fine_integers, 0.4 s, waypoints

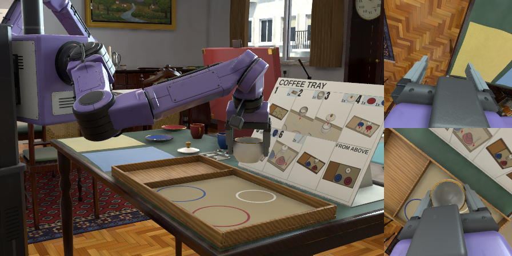R 216 -653 110, 37 20 -91, 45 -89 -1, 75. L 460 280 154, 0 0 -100, -26 -97 0, 94. Base. Camera -695 -1225 342, 76 63 -17, 64 -77 0
21574,-65311,11004,-28880,-6905,-6260,7491,46037,27980,15428,31134,-4089,67,9400,0,0,0

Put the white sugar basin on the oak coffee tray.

18335,-69862,7696,-29145,-6541,-6252,6478,46054,27999,15405,31138,-4090,63,9400,1,1,4
